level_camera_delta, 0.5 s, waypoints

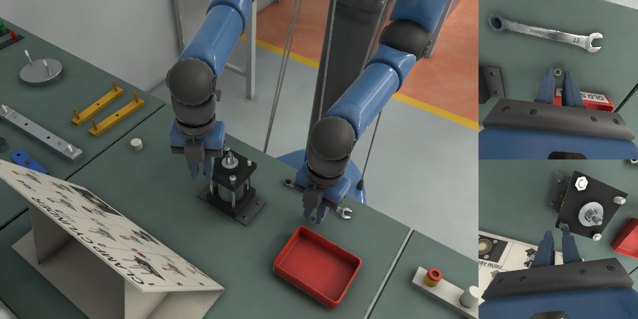R -81 620 530, 0 100 0, 99 0 -12, 18. L 154 713 492, 0 100 0, 81 0 -59, 18. Base. Camera 1599, -1 74 67, 100 1 0

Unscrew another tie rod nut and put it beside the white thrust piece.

R515500518500500500500 L500499501500500500500 B500500500
